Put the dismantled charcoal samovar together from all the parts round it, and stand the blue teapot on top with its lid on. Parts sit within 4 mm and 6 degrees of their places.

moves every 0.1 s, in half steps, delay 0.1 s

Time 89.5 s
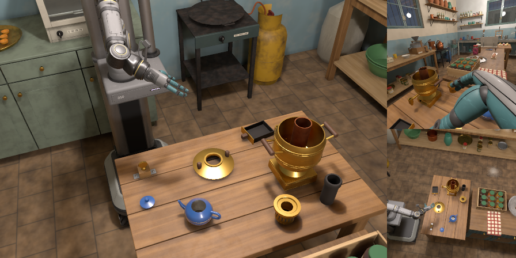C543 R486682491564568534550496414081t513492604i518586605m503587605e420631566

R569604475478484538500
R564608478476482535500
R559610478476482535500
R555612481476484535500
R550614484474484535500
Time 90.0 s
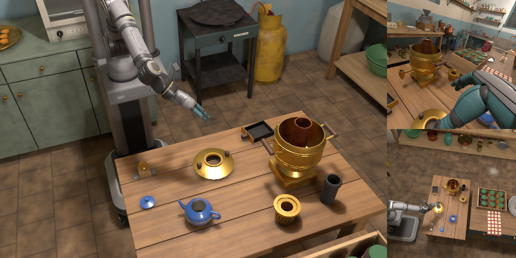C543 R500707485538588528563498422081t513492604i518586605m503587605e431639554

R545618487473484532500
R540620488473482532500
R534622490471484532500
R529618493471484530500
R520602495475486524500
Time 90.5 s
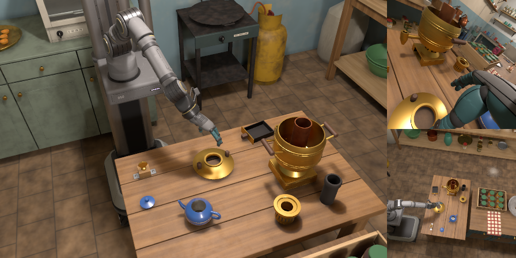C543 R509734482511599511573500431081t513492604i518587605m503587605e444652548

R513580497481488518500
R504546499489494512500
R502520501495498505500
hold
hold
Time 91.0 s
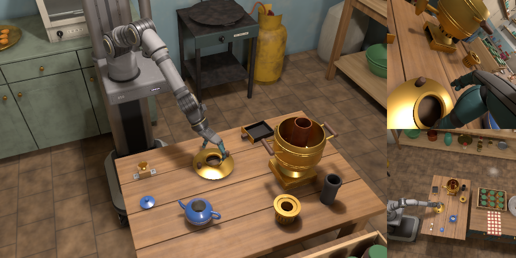C543 R511748481500600500577500436081t513492604i518587605m503587605e449657547

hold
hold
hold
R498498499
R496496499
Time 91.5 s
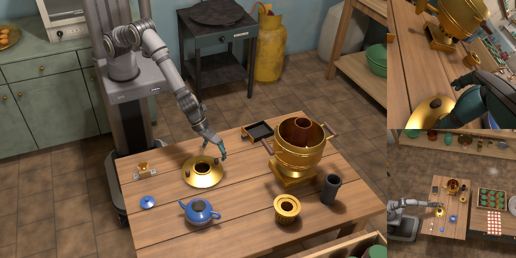C543 R511748481500600500577500436081t513492604i518587605m503587605e449657547

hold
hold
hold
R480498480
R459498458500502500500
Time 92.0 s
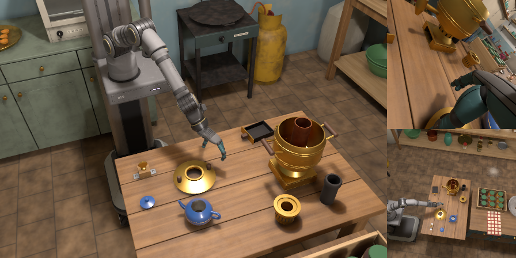C543 R511748481500600500577500436081t513492604i518587605m503587605e449657547

R431498432500504500500
R415500424500506500500
R416500433
R431502449500504500500
R458500472
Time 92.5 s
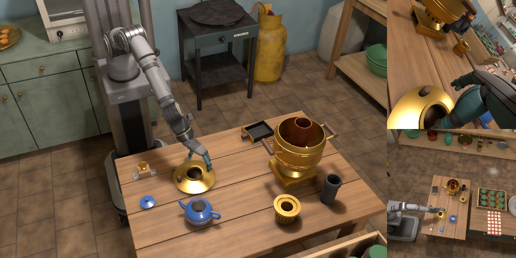C543 R495748466500600500575501434081t513492604i518587605m503587605e440660539

hold
hold
hold
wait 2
R500516500
R500534500499502498500
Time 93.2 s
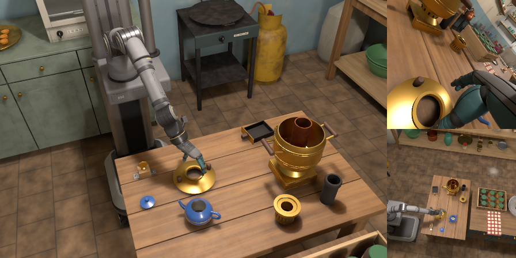C543 R492748465500600500575500433081t513492604i518587605m503587605e439660539

R498548499
R498548499
R498544499
R500536500
R500522500
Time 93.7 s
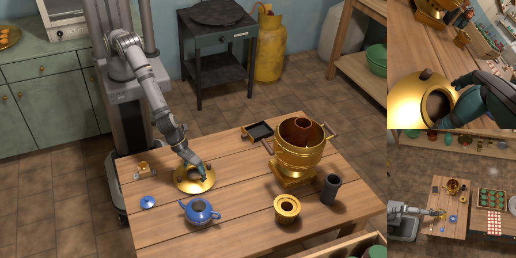C543 R492759465501600500574499433081t513492604i518587605m503587605e438666535

hold
hold
Rt500505501i500498500m500498500
Rt500511501i500493500m500492500
R498500499500500500500t500512501i500489500m500489500
Rt500507501i500496500m500490500
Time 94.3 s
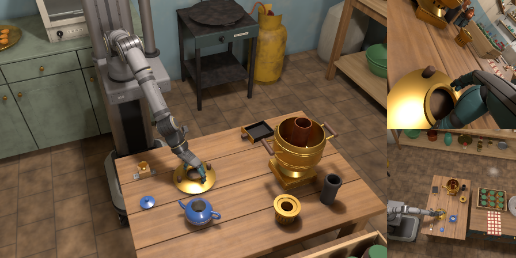C543 R492759465500600500574500433076t512494604i518582605m503583605e438667535

R500502500t500501501i500495500m500495500
Ri500496500m500495500
Ri500499500m500499500
Rt501513502i500495501m500497500
Rt501524502i500488501m500494500
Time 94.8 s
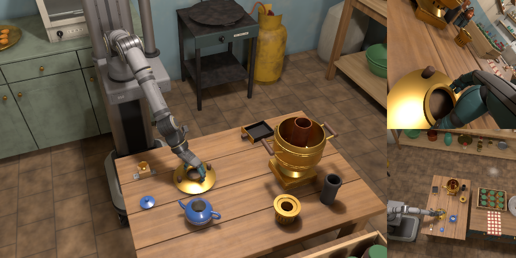C543 R493759465501600500574499433072t512494604i518577605m503579605e438667535

Rt502533500i500482500m500490500
hold
Rt502529499i499482499
hold
hold
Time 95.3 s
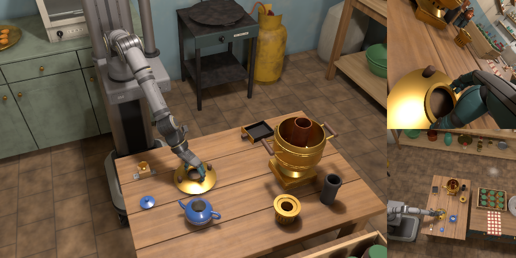C543 R493759465501600499574499433066t512499605i518577606m503578605e438667535

hold
R498482508
R499456518502502501500
R502420538
R504396555500504500500
R503382567500504500500
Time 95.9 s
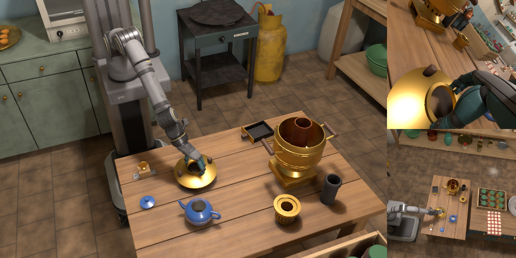C543 R493748470501600500573499432064t512499605i518577606m503576605e438656541

R501378568500506500500e507404591
R498376570502506501500e504412596
R496376569502506501500
R492378568502506501500
R488380569500506500500
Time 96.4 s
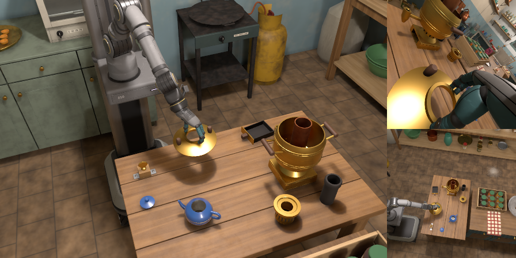C543 R493722486501600499570499429064t512499605i518577606m503576606e437637561

R486380571
R483380572502506501500
R479384573502506501500
R472392573502506501500
R470410567500504500500
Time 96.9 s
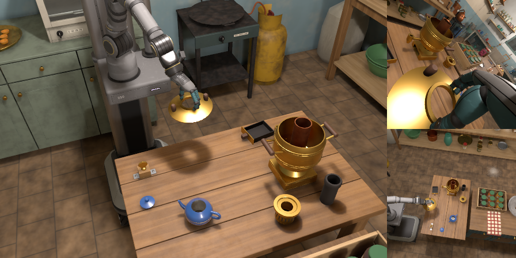C543 R489697502501600500567499426064t512499605i518577606m503576606e425627580

R471432554
R481462532
R490482514
hold
R499498498502502501500
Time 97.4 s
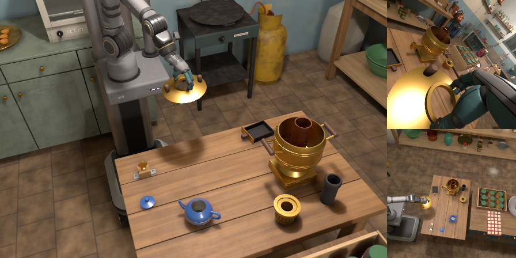C543 R485688510501600499566499425064t512499605i518577606m503576606e417625587

hold
hold
Rt501527499i499480499m501493499
hold
B503503500
B508509500
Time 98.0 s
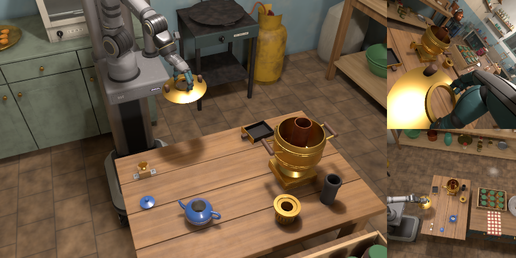C543 R485688509500600500566500425064t512499605i518577606m503576605e417625586

R501498498 B515516500
B521522500
B527528500
B533534500
B538539499
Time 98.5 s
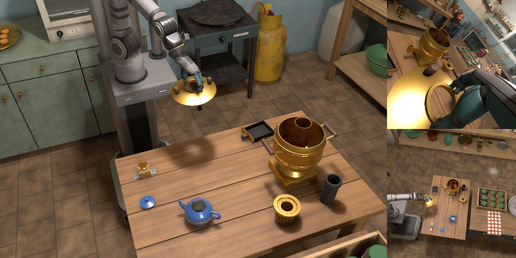C543 R498688504501600500566500425064t512499605i518577606m503576605e432625579

B541544499
B544547500
B547550500
B550552500
B551553499
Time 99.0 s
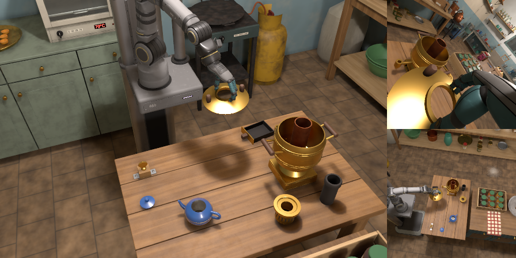C543 R528688490500600500566500425064t512499605i518577606m503576605e463625565

B551553499
B550553500
B549552500
B547549500
B544546499
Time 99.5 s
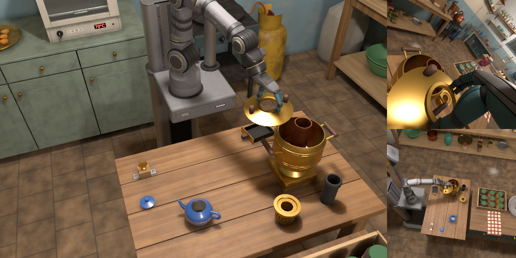C543 R562688473500600500566500424064t512499605i518577606m503576605e497625549

B540542500
B536538500
B531533500
B526527499
B520521500
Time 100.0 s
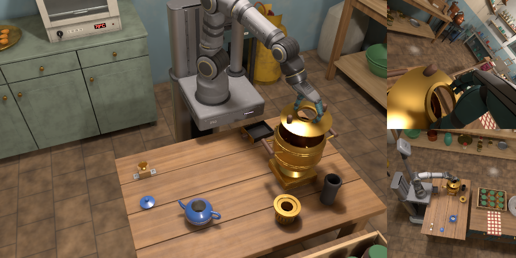C543 R587688462500600500566500424064t512499605i518577606m503576605e521625539

B514515500
B507508500
hold
hold
R491488510
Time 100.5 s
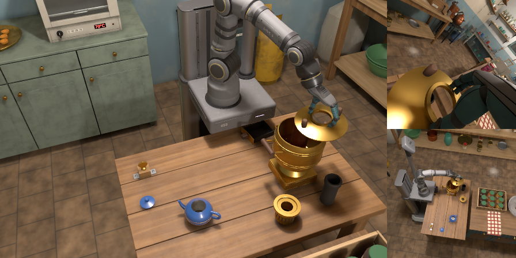C543 R593688459500600500565500424064t512499605i518577606m503576605e526625536

R487482519499500498500
R471490532
R457506536498502499500
R459520531
R468522520500502500500
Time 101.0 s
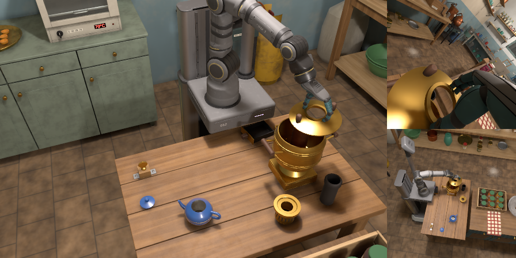C543 R588687464501600499565498424064t512499605i518577606m503576605e518625542

R481516509
hold
hold
hold
hold
hold
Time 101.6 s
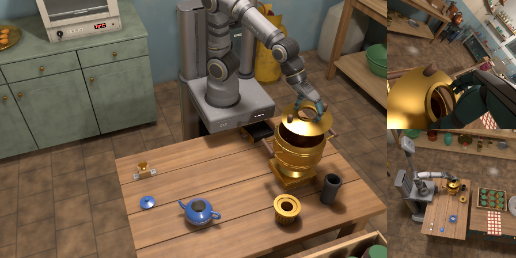C543 R585690466501600499564498424064t512499605i518577606m503576605e516626543

R501498498
R501500496
hold
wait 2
R498510501497500503500
R495526505495498505500
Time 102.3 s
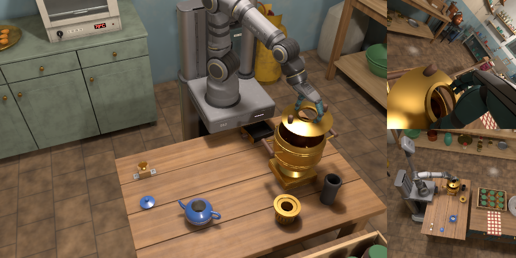C543 R585691466501600499564498424064t512499605i518577606m503576605e517626543

R492536506494498507500
R492534506494498507500
R495528505
R498526501
R498522499
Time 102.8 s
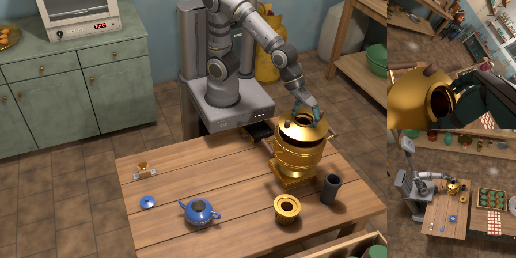C543 R584698467497600495565498424064t512499605i518577606m503576605e518625543

R499522498
R498522499
R499522498
R498522499
R499520498
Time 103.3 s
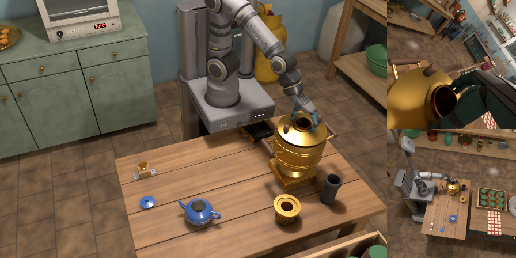C543 R584704467497600495565498424064t512499605i518577606m503576605e519625542

R500512500
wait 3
R499500498t501520501i498485500m501495500
Rt500507501i499495500m500498500
Rt500499500i500501500m500501500
Rt500499500m500502500
